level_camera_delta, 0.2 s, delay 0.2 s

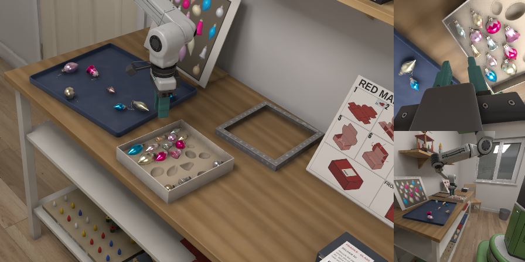R -17 989 1458, 1 100 0, 31 0 -95, 30. Base. Camera 1087, 5 59 81, 100 -9 0

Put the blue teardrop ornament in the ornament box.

R411502581500483500500 B500500500
